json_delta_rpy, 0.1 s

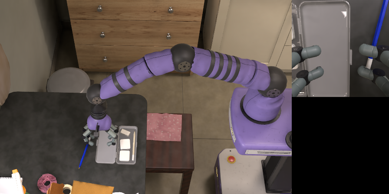R 699 139 28, 0 23 -97, 100 0 0, 51, tips 18 -33 134, 18 34 135, -18 34 135, -18 -34 135. Camera 514 982 1521, 1 -58 -81, -100 -2 1

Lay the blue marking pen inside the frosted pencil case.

{"arm": {"position": {"x": 2.0, "y": 0.1, "z": 1.7}, "rotation": {"roll": -0.1, "pitch": -0.7, "yaw": 0.0}, "grip": 0.49}}
